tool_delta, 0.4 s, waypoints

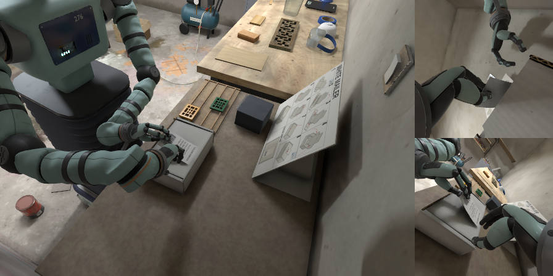R -68 536 369, 9 98 16, 50 -18 85, 30, tips 13 18 104, 17 61 105, 3 61 105. L -95 553 482, 95 29 -9, -27 95 17, 0, tips 12 -34 104, 16 -42 105, 2 -42 105. Base. Camera 665, 4 75 66, 100 -6 0

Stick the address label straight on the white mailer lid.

R508559526515500500501t500500500i500500500m500501500 L499517498494500502500t501483493i500512495m501506496 B500500500
